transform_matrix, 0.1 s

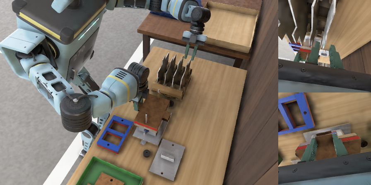R 435 -117 128, -1 -1 -100, 2 100 -1, 40. L 577 208 199, 0 -53 -85, 100 -1 0, 24. Base. Camera 714 -720 1005, -27 59 -77, 92 39 -2
right matrix: -1.000 0.015 -0.007 0.435 0.015 1.000 -0.013 -0.117 0.007 -0.013 -1.000 0.128; gripper: 0.040
left matrix: 0.013 1.000 -0.004 0.577 0.845 -0.013 -0.534 0.208 -0.534 0.004 -0.845 0.199; gripper: 0.024
base: 0.000 0.000 0.000

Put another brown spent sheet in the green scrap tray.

right matrix: -1.000 0.015 -0.006 0.435 0.015 1.000 -0.012 -0.117 0.006 -0.012 -1.000 0.128; gripper: 0.031
